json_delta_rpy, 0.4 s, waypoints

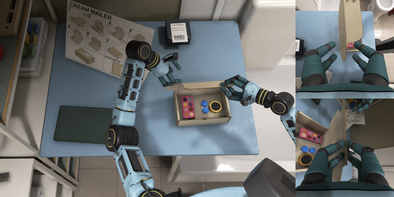R 553 -64 1097, 52 78 -35, 56 0 83, 0, tips 18 -4 129, 19 8 131, -19 6 130, -19 -7 131. L 581 140 1126, 0 -62 -79, -100 0 0, 41, tips 19 29 131, 19 -29 131, -19 -29 131, -19 29 131. Base. Camera 12 248 2159, 41 0 -91, -1 -100 0

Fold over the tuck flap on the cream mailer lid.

{"right": {"position": {"x": -5.2, "y": 0.6, "z": -12.0}, "rotation": {"roll": 0.0, "pitch": -18.4, "yaw": 0.0}, "thumb": {"thumb_x": 0.0, "thumb_y": 17.0, "thumb_z": -10.0}, "index": {"index_x": 0.0, "index_y": -34.4, "index_z": -23.9}, "middle": {"middle_x": 0.0, "middle_y": -28.7, "middle_z": -20.0}, "ring": {"ring_x": 0.0, "ring_y": 33.3, "ring_z": -23.7}}, "left": {"position": {"x": -0.4, "y": -1.2, "z": -0.3}, "thumb": {"thumb_x": 0.0, "thumb_y": 0.6, "thumb_z": 0.5}, "index": {"index_x": 0.0, "index_y": -0.4, "index_z": 0.2}, "middle": {"middle_x": 0.0, "middle_y": -0.2, "middle_z": 0.5}, "ring": {"ring_x": 0.0, "ring_y": 0.4, "ring_z": 0.6}}, "base": {"forward": -0.5, "left": -0.2, "turn_left": 0.0}}
